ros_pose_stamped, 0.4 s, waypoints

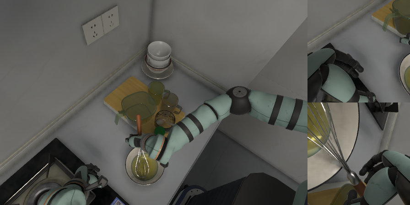R 559 -5 88, 28 -61 -74, 75 62 -22, 20, tips 14 17 91, 14 62 92, 5 37 62. L 550 204 164, -35 -35 -87, -93 21 29, 40, tips 12 -13 105, 18 -66 105, 3 -65 105. Camera 395 221 796, 26 -47 -85, -79 -60 9
right_pose: {position: {x: 0.5586, y: -0.0053, z: 0.0877}, orientation: {x: 0.362, y: 0.860, z: -0.242, w: 0.266}}
right_gripper: {position: 0.0197}
right_thumb: {thumb_x: 0.0139, thumb_y: 0.0170, thumb_z: 0.0906}
right_index: {index_x: 0.0136, index_y: 0.0616, index_z: 0.0915}
right_middle: {middle_x: 0.0053, middle_y: 0.0369, middle_z: 0.0624}
left_pose: {position: {x: 0.5503, y: 0.2036, z: 0.1640}, orientation: {x: 0.629, y: -0.734, z: 0.021, w: 0.257}}
left_gripper: {position: 0.0400}
left_thumb: {thumb_x: 0.0124, thumb_y: -0.0128, thumb_z: 0.1046}
left_index: {index_x: 0.0180, index_y: -0.0656, index_z: 0.1053}
left_middle: {middle_x: 0.0033, middle_y: -0.0652, middle_z: 0.1053}

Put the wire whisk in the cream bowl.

right_pose: {position: {x: 0.5572, y: -0.0024, z: 0.0911}, orientation: {x: 0.362, y: 0.860, z: -0.242, w: 0.266}}
right_index: {index_x: 0.0133, index_y: 0.0616, index_z: 0.0914}
right_middle: {middle_x: 0.0053, middle_y: 0.0370, middle_z: 0.0618}
left_pose: {position: {x: 0.5502, y: 0.2035, z: 0.1640}, orientation: {x: 0.629, y: -0.734, z: 0.021, w: 0.256}}
left_gripper: {position: 0.0404}
left_thumb: {thumb_x: 0.0126, thumb_y: -0.0130, thumb_z: 0.1045}
left_index: {index_x: 0.0180, index_y: -0.0659, index_z: 0.1053}
left_middle: {middle_x: 0.0033, middle_y: -0.0645, middle_z: 0.1048}
